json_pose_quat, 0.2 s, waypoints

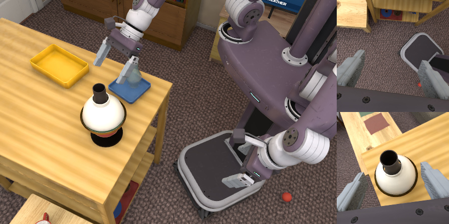R 554 -173 1086, 66 26 -71, 37 -93 0, 94. L 371 260 1089, 17 -32 -93, -84 -54 4, 94. Base. Camera 718 433 1752, -32 -48 -81, -89 45 8
{"right": {"position": [0.554, -0.173, 1.086], "rotation": [0.072, -0.907, -0.174, -0.376], "gripper": 0.094}, "left": {"position": [0.371, 0.260, 1.089], "rotation": [0.103, 0.865, -0.466, 0.151], "gripper": 0.094}, "base": [0.000, 0.000, 0.000]}

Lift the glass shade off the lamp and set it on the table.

{"right": {"position": [0.561, -0.169, 1.073]}, "base": [0.000, 0.000, 0.001]}
